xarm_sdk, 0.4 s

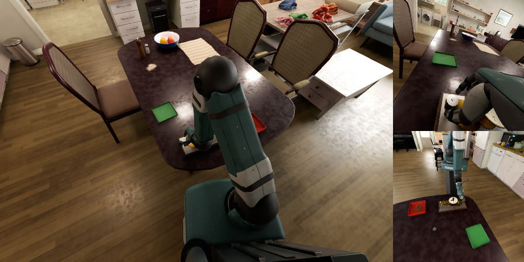R 446 199 96, 4 38 -92, 100 -6 2, 25, tips 13 19 124, 17 74 125, 6 44 68. Base. Camera 10 168 863, 54 -4 -84, -8 -100 0
arm.set_servo_cartesian([446.1, 198.7, 96.5, 178.7, -22.7, 87.0])
arm.set_gripper_position(220)
arm.move_thumb(13.0, 19.1, 123.7)
arm.move_index(16.7, 74.4, 125.4)
arm.move_middle(6.4, 43.6, 67.9)
base.move(0.0, 0.0, 0.0)

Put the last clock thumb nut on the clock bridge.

arm.set_servo_cartesian([448.1, 197.7, 115.9, 178.8, -22.8, 87.1])
arm.move_thumb(14.3, 19.2, 124.7)
arm.move_index(16.0, 74.0, 125.3)
arm.move_middle(6.4, 43.6, 73.9)
